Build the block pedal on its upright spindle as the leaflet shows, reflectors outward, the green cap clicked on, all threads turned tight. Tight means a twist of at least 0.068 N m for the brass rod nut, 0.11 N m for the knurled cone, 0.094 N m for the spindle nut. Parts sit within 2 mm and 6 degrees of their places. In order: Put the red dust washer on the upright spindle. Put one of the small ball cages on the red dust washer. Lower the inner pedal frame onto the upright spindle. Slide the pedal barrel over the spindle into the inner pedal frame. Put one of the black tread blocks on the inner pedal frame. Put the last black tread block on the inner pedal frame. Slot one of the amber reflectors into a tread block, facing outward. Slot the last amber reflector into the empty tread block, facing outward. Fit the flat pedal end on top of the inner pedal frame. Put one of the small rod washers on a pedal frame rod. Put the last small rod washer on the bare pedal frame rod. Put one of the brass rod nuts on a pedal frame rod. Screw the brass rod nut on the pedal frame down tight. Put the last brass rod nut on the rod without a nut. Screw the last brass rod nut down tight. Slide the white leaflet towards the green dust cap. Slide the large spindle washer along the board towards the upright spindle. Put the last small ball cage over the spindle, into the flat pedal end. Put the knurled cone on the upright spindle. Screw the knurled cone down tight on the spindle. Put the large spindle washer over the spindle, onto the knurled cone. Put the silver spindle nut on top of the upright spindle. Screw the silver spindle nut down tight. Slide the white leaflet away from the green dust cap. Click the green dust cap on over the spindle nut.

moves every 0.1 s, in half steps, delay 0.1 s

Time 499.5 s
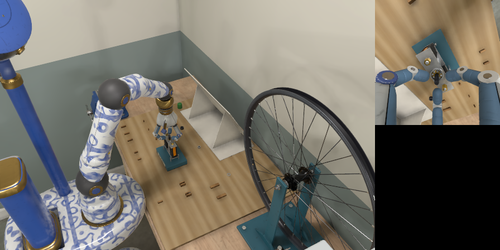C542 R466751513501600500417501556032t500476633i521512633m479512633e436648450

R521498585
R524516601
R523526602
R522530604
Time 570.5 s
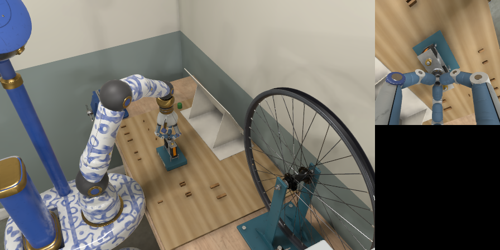C542 R466751512500600500420500559009t500488632i511506632m489507632e437648448

R498500499500582500500i493496495
R498500499500602500500
R500500500498606499500
R500498500498606499500
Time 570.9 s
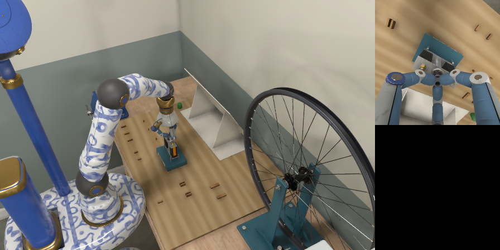C542 R466751512500600500474500597008t500488631i511506631m489506631e435647450

R501498498501604498500
R501500498501606498500
R501498498500606500500
R500498500500606500500
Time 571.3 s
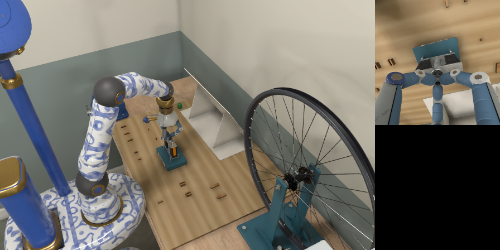C542 R466751512500600500549500587008t500488631i511506631m490507631e432647452

R500498500498604499500
R500498500498604499500
R501500498501604498500
R501498498501606498500
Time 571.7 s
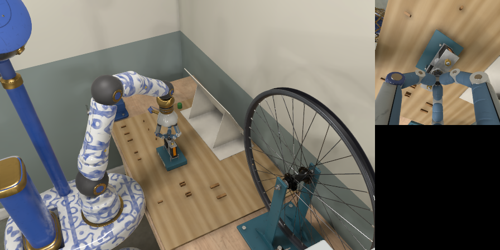C542 R466751512500600500596500530008t500488631i511506631m490506631e429646454

R501498498500606500500
R501498498500606500500
R501498498501606498500
R501498498498606499500
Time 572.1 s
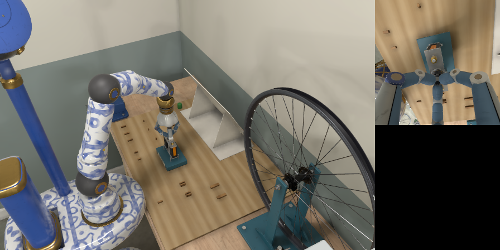C542 R466751512500600500593500463009t500488631i512505632m490506631e428646455

R501498498498606499500
R501498498500606500500i491498495m506495495
R501498498501606498500
R501498498498604499500
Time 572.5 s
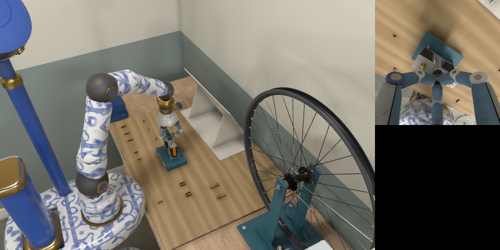C542 R466751512499600500541500409008t500487632i511506631m490506631e425646456

R500498500498598499500
R500498500500562500500
R501498498501524498500
Ri494497496
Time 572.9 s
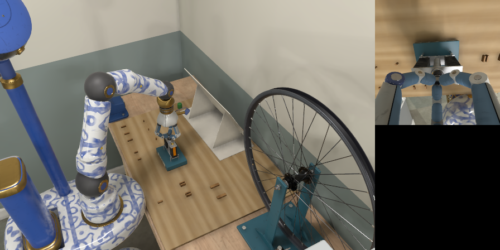C542 R466751512500600500485500401008t500487632i510506631m489505632e424646458

hold
Rt500504498i495497497m506497496
R500500500500496500500t500501499i498499499m502499499
R500500500500488500500t500499500i500501500m499500500
R501500498499452502500t500499500i501501500m499501500
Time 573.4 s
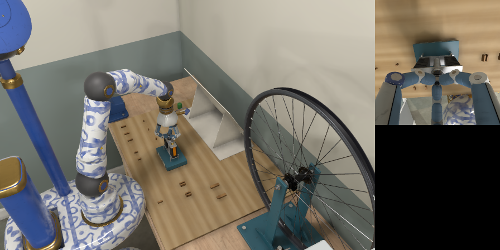C542 R466751512500600500486500401009t500487632i510506632m489505632e424646458

R501500498499414502500t500498500i502501500m499501500
R500502500502394501500t500498500i502501500m498502500
R500500500502390501500t500498499
R500500500502390501500m499501499
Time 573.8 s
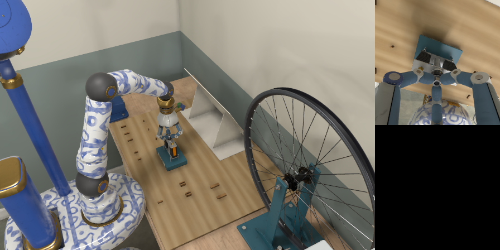C542 R466752512500600500547500411015t500484632i512507632m486507632e426646456

R500500500499390502500
R498500499499390502500i501501500m500501500
R500500500500390500500t500500501i502501500
R500500500502390501500t500499501m499501501
